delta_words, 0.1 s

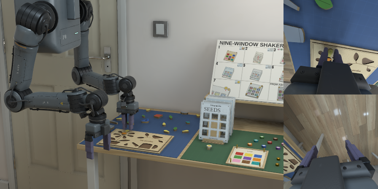R -172 655 1579, 0 100 0, -55 0 -84, 94. L -70 687 1957, 0 100 0, 93 0 -36, 22. Base. Camera 720, 0 26 97, 100 0 0

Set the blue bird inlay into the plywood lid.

R right 0 L right 9 up 11 away 14 cw 3 B500500500
